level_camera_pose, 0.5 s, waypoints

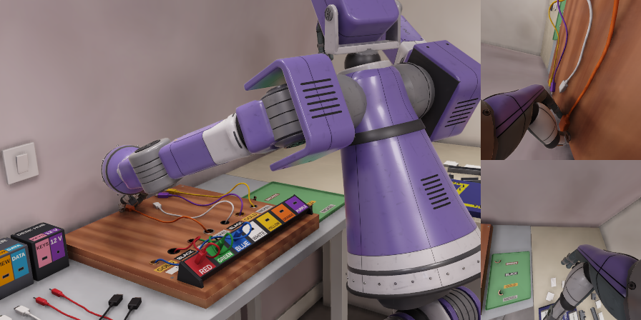R 257 208 1770, 9 88 -47, -21 47 85, 96, tips 15 -12 123, 21 106 124, 4 106 125, -13 107 122. L -343 591 1541, -50 76 41, -64 0 -76, 17, tips 15 -25 124, 15 -69 125, 6 -44 74, -10 -40 66. Base. Camera 645, -1 29 96, 100 5 0
R564552692509588453479547585096t500500500i500500500m500500500r500500500 L414648635450576541436500424017t500500500i500500500m500500500r500500500 B500500500

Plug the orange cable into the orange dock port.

R564552693510588453479548585096 L414648635451577541435500424006t500493500i500508500r500499499
